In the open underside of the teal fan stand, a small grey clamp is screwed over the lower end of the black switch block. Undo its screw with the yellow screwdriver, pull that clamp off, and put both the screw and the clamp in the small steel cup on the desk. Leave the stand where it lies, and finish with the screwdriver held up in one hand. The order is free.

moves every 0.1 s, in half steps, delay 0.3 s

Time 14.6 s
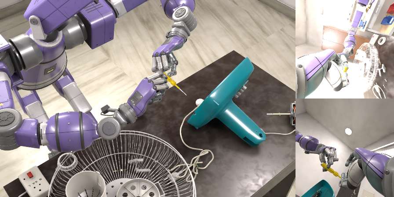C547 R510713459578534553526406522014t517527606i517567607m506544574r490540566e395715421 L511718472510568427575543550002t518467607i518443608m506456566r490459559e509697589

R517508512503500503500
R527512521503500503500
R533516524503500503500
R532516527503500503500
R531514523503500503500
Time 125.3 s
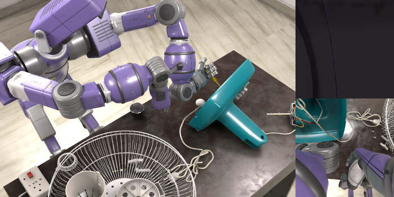C547 R506764495489567573517574435016t517525606i517568607m506544574r490540566e435719452 L566754533586460533495430429000t554400578i523454556m505456552r487458547e517701540

L501502497
hold
hold
hold
L501500497
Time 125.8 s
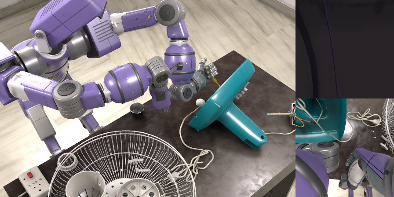C547 R506764495489567573517574435016t517525606i517568607m506544574r490540566e435719452 L566755532586460533495430429000t554400578i523454556m505456552r487458547e517701540

hold
L501502497
L502500499
L502500499
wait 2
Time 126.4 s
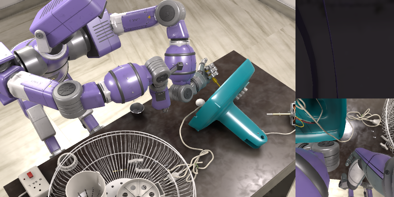C547 R506764496489567573517574435016t517525606i517568607m506544574r490540566e435719452 L566755532586460533495430428000t554400578i523454556m505456552r487458547e517702539

L501504502492494506500
L501510506484490514500
L501516511476484520500
L500520513470480525500
L498522514466480527500
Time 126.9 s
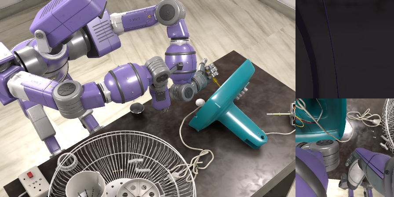C547 R506764495489567573517574435016t517525606i517568607m506544574r490540566e435719452 L566756533586469540503425434000t554400578i523454556m505456552r487458547e517701541

L496524515466480527500
L495524513465480529500
L493524510465480529500
L493522508467480529500
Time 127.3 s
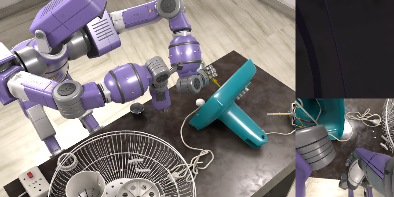C547 R506764495489567573517574435016t517525606i517568607m506544574r490540566e435719452 L566762537582498557528414456000t554400578i523454556m505456552r487458547e517701550

L493522508467480529500
L492522506467480529500
L489522505467480529500
L487522501465480529500
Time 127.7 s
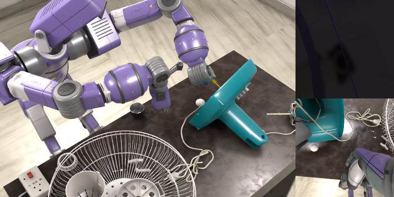C547 R506764495490567573517574435016t517525606i517568607m506544574r490540566e435719452 L564769539570529565550415484000t554400578i523454556m505456552r487458547e518704559

L488520499467480529500
L488518497467482529500
L487518495467482529500
L486518493466480527500
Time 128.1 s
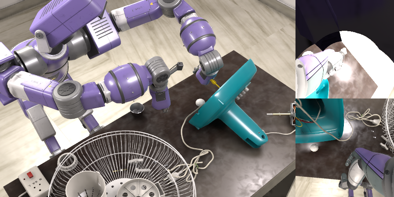C547 R506764495490567573517574435016t517525606i517568607m506544574r490540566e435719452 L561774539553555564566426509000t554400578i523454556m505456552r487458547e518707566

L485516491464480528500
L484514490465482529500
L483512488465482529500
L483510488466480527500
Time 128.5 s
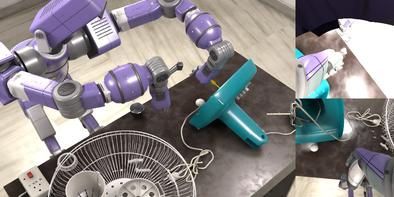C547 R506764495490567573517574435016t517525606i517568607m506544574r490540566e435719452 L557778537531579553576446536000t554400578i523454556m505456552r487458547e518712571

L483508486466480527500
L484506485465482529500
L483504483465482529500
L485502483465480529500
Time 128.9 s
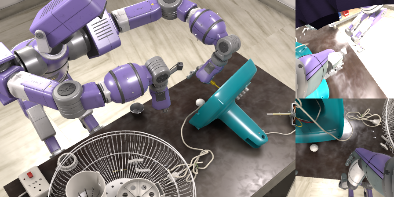C547 R506764495490567573517574435016t517525606i517568607m506544574r490540566e435719452 L552781533506594534578474557000t554400578i523454556m505456552r487458547e517716575

L485498483465480529500
L484494481468480530500
L484490481469480532500
L486488480469478532500
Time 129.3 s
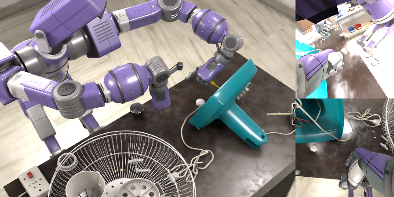C547 R506764495490567573517574435016t517525606i517568607m506544574r490540566e435719452 L547782528482598509571507570000t554400578i523454556m505456552r487458547e517721577

L489488481468478530500
L489486481468478530500
L489484481468478530500
L491482480467478533500
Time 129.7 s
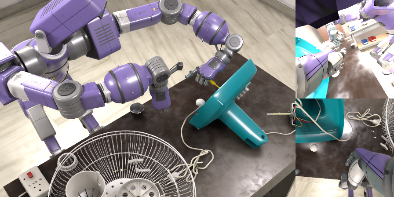C547 R506764495489567573517574435016t517525606i517568607m506544574r490540566e435719452 L543779522458588480552542574000t554400578i523454556m505456552r487458547e517725578

L493482481469478532500
L495480480468476530500
L496478482468476530500
L499478483468476530500
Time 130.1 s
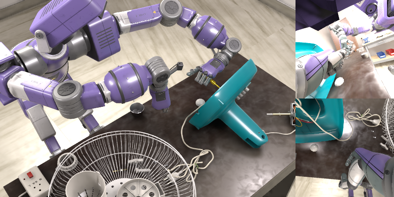C547 R506764495489567573517574435016t517525606i517568607m506544574r490540566e435719452 L541775518446572457531565569000t554400578i523454556m505456552r487458547e517729579

L499478483470476531500
L502480486477478526500
L502482490485484520500
L502490495492492510500
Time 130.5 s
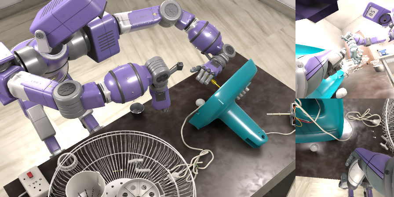C547 R506764495489567573517574435016t517525606i517568607m506544574r490540566e435719452 L540768513441544432500584554000t554400578i523454556m505456552r487458547e516732582

L502496499497496503500
hold
hold
L498508505507508490500
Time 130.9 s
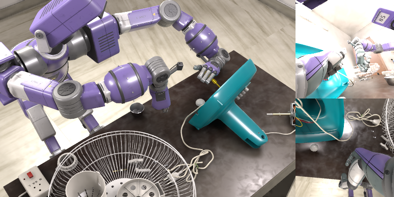C547 R506764495489567573517574435016t517525606i517568607m506544574r490540566e435719452 L541766511443536427491587549000t554400578i523454556m505456552r487458547e515732584

L496514511513516481500
L497514512516520477500e504500489
L497510512516518482500
L496504511510512489500
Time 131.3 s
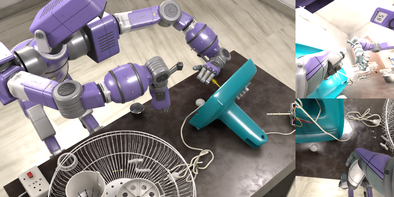C547 R506764495489567573517574435016t517525606i517568607m506544574r490540566e435719452 L540768513441543432500585553000t554400578i523454556m505456552r487458547e516732582

L493498508505504496500
L491498509503502497500
L492500510507506492500
L497510517519516480500
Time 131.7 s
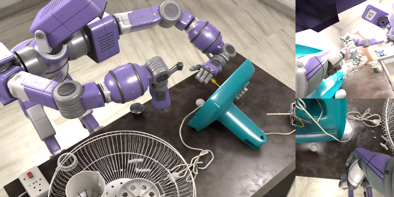C547 R506764495489567573517574435016t517525606i517568607m506544574r490540566e435719452 L539770515440554441513580559000t554400578i523454556m505456552r487458547e516732582

L501520522534526464500
L509528529550538446500
L518532538561544432500
L528528542568546427500
